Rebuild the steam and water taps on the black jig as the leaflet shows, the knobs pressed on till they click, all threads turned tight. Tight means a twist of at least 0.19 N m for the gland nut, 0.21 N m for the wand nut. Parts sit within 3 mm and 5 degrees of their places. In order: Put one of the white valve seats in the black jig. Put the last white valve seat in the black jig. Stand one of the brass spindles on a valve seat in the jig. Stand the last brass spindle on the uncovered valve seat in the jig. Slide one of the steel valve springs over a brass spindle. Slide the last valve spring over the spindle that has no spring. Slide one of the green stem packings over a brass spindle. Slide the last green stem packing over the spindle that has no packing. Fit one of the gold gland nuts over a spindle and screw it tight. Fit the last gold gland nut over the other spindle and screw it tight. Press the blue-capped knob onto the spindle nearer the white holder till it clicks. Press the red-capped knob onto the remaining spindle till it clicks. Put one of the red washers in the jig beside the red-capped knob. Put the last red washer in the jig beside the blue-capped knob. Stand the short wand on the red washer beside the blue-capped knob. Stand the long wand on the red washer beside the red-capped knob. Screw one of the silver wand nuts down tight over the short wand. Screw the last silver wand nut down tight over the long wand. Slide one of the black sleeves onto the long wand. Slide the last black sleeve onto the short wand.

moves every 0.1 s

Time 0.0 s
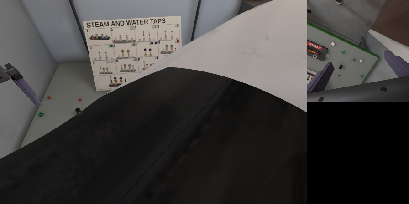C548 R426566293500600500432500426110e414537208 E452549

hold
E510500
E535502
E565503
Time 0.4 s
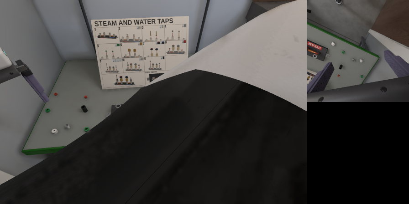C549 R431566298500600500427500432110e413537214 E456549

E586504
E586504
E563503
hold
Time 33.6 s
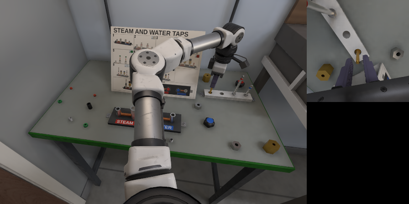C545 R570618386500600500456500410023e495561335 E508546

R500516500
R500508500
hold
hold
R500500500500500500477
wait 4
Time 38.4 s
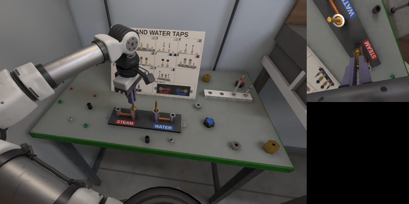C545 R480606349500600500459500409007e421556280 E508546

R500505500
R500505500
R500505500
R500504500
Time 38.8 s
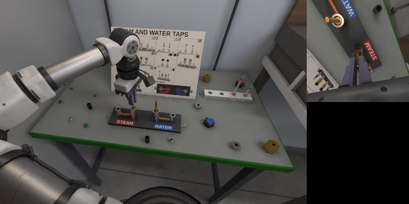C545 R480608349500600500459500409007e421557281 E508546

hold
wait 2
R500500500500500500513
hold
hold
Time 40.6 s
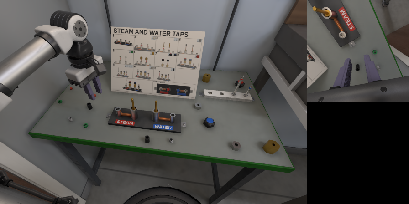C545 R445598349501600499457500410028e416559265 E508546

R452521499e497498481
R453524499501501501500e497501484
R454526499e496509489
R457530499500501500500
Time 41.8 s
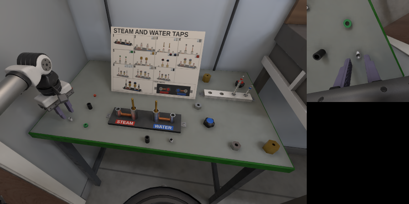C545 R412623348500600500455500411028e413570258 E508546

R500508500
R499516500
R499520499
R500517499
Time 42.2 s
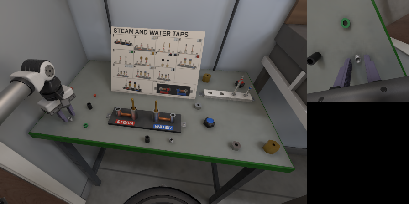C545 R412630348500600499455500411028e412572257 E508546

R500510500
hold
hold
R500500500500500500481
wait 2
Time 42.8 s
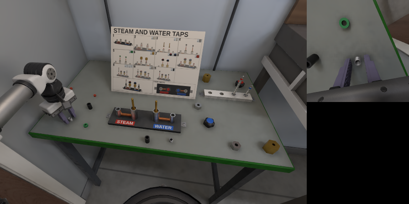C545 R412631348500600499455500411028e412574257 E508546

hold
hold
hold
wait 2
R502490500500500500490
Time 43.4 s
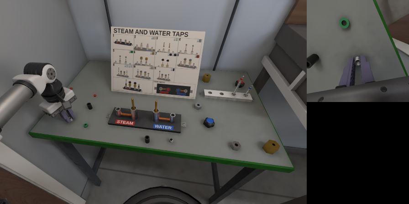C545 R412631348500600499455500411013e412574257 E508546

R506479500
R517470500
R529468501
R538470501500499500500
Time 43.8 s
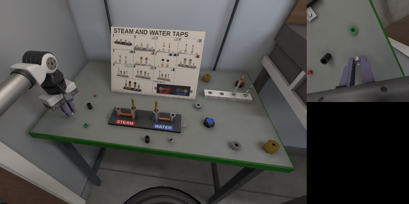C545 R419620348500600500455500411013e413568258 E508546

R542474501
R545477501
R546478501500499500500
R546478501
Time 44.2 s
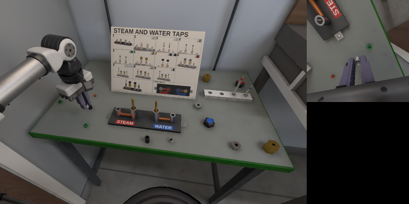C545 R438610348499600500457500410013e415561261 E508546

R546479501500499499500
R546479502
R546479502
R546479501500499500500
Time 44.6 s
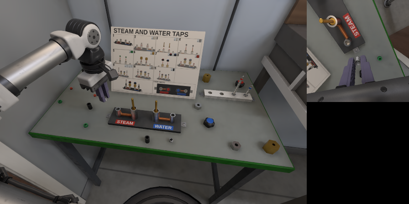C545 R457600349500600500458500409013e418554268 E508546

R546480501
R546486501
R542493502500499499500
R528504501
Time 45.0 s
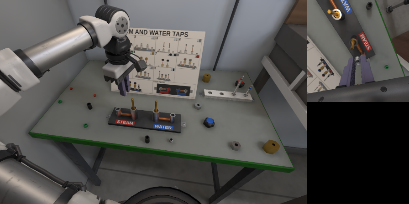C545 R477594349500600500459500409013e423548277 E508546

R513513500
R503511500
hold
R500501500
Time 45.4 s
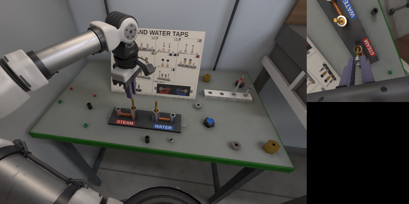C545 R480598349500600500459500409013e423550279 E508546

hold
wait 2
R500501500
R500503501499500500500
R500504501
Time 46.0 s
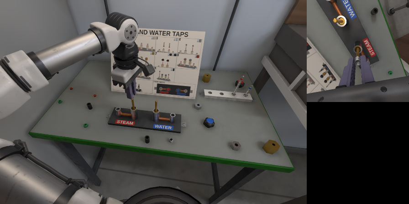C545 R480599349500600499459500409013e423550279 E508546

R500505500
R500505500
R500505500
R500504500
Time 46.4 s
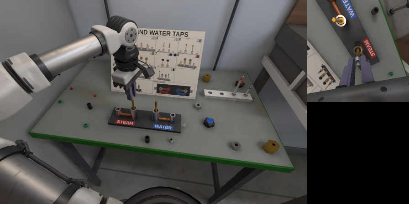C545 R480601349500600499459499409013e423551280 E508546

hold
hold
hold
R500508500
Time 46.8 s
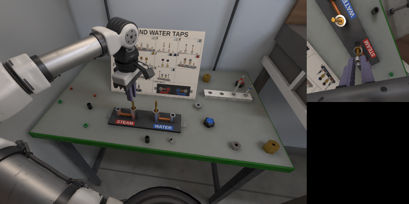C545 R480602349500600499459499409013e423551279 E508546

R500516500
R500523500
R500525500
R500522500
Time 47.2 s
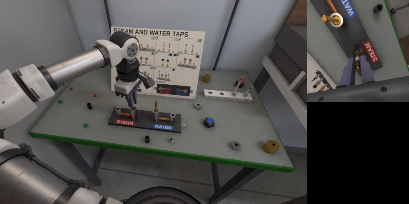C545 R480611349500600499459499409013e422555280 E508546

R500517500500500499511
R500510500
R500503500500500500500
hold
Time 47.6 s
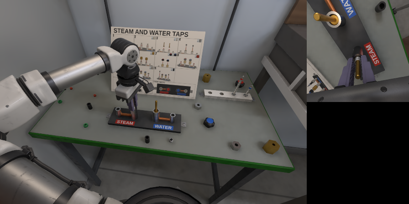C545 R480615349501600499459499409022e421557280 E508546

hold
hold
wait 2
R500489500
R500477500
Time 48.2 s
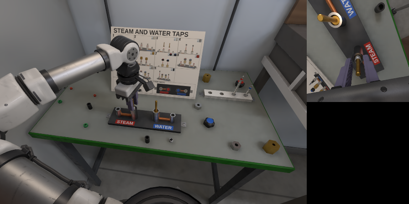C545 R480612349501600499459499409024e421557280 E508546

R500464500e506480497
R503459498500500500504
R514467489
R527481480500501500500
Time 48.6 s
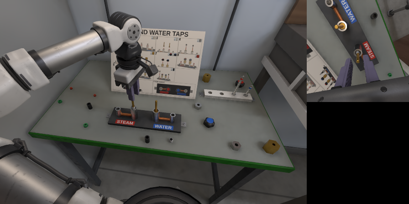C545 R484597346501600499459499409024e424548279 E508546

R535499474
R538512472500501500500e501510512
R538520472500502500500e500516516
R537523473e504509516
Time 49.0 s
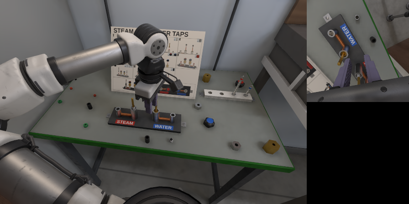C546 R500602334500600499457499410028e425550283 E508546

R536525474500501500500
R534528475500501500500
R529531478500501500500
R524533482500501500500
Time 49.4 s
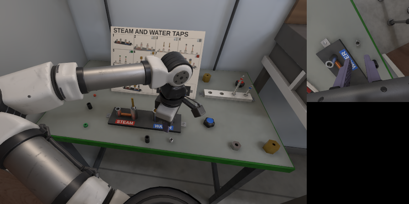C545 R513615324499600500456499410028e429551290 E508546

R515529489
R507522495
R502512498
hold
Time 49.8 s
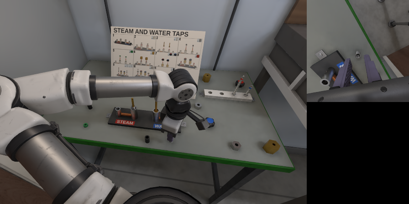C545 R516623322499600500455499411028e431553295 E508546

hold
hold
hold
R500509501
R500518500
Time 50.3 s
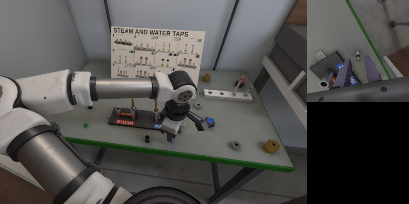C545 R516625322500600500455500410028e430554295 E508546

R500521500
R499517500
R500510500
hold
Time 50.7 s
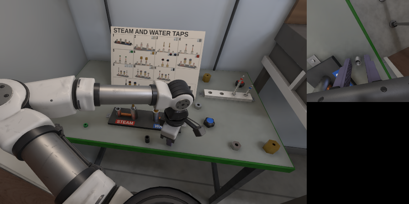C545 R516631322500600500456500410028e430557297 E508546

hold
R500500500500500500480
hold
hold
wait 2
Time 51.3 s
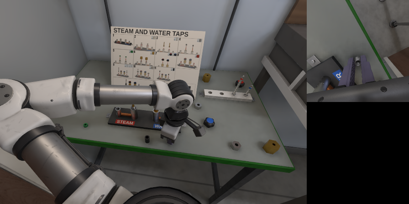C545 R516631322500600500456500410014e430557297 E508546

hold
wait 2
R499489501
R498478503
R495468509
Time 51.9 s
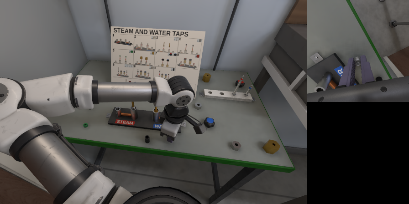C545 R516626323500600500455500411013e430555296 E508546

R491462515
R487459521500499500500
R485460525500498500500
R484461527
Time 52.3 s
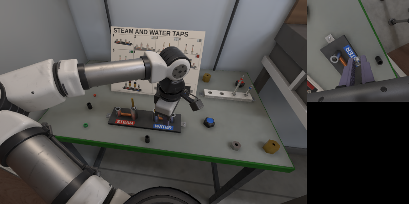C545 R511610331500600500457500410013e429550291 E508546

R483463528500499500500
R483467529500498500500
R484474528
R489491520
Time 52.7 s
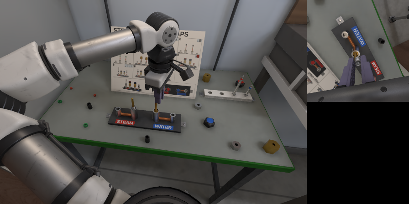C545 R504596343500600499459500409013e430547291 E508546

R494508510
R498510504
R500504501
R500501500500499500500
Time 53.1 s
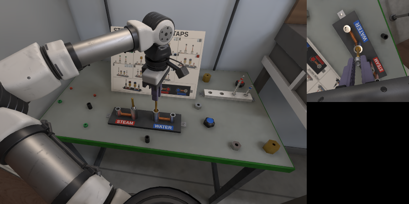C545 R502598346500600500459500409013e430548291 E508546

hold
hold
hold
R500502500
R500504500
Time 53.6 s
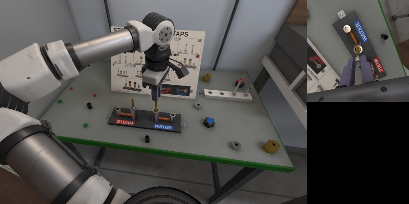C545 R502598346500600500459500409013e430548291 E508546

R500505500
R500505500
R500505500
R500504500
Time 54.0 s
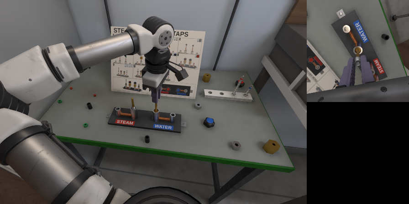C545 R502600346500600499459500409013e430549292 E508546

R500503500
hold
hold
hold
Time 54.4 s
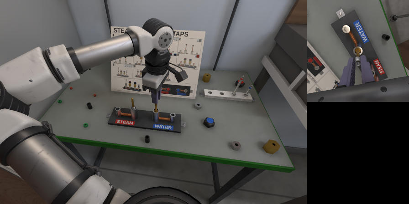C545 R502601346500600500459500409013e430550292 E508546

R500508500
R500516500
R500523500
R500524500
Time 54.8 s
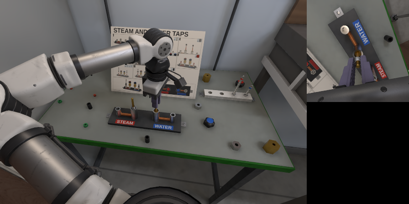C545 R502608346500600499459499409013e429552292 E508546

R500522500
R500517500500500500510
R500510500
hold
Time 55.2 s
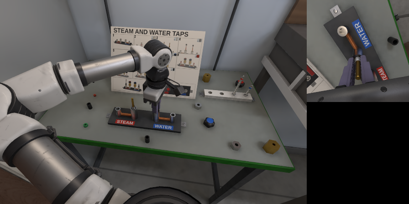C545 R502615346500600499459499409016e428555293 E508546

R500500500
hold
hold
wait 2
R500489500
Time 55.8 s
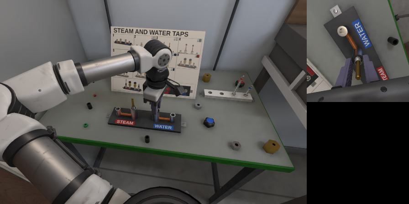C545 R502614346500600499459499409023e428555293 E508546

R500476500
R499463500
R495457501500500500508
R479464505500500501500
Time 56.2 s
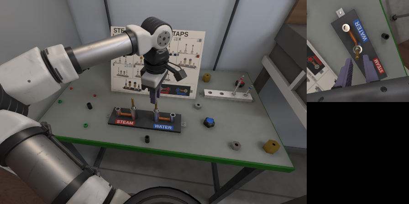C545 R501598346500600500459500409023e429550291 E508546

R462478510501498503500
R451492513502497504500
R448500513502497505500
R447505513502497505500
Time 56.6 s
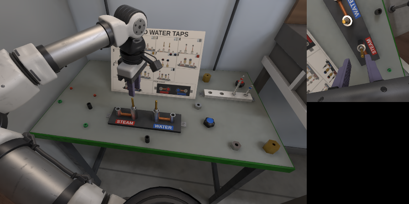C545 R480595352494600502463500407031e425549283 E508546

R447506513502497505500e491502482
R448506513502497505500
R448506513501497505500
R448507513501497505500
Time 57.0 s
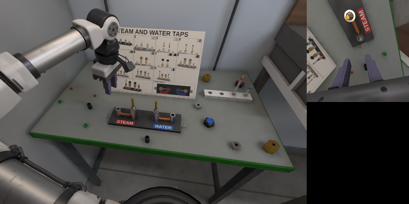C545 R458598357488599503467499406031e422551277 E508546

R448506514502497505500
R448506513502497504500
R448506513502497504500
R448506513502497505500
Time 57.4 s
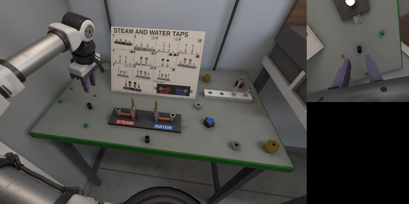C545 R435601363482598505471500404031e420554274 E508546

R448506513501498505500
R448506513501498505500
R448506513502497505500
R448507514502497505500
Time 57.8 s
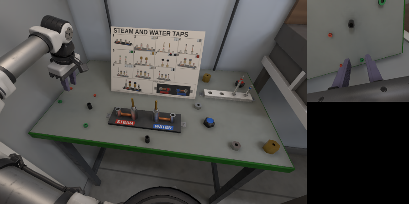C545 R413603369475597506475500403031e419556275 E508546

R449508514502497505500
R452514513501497506500
R455521512501497506500
R465531510501498504500
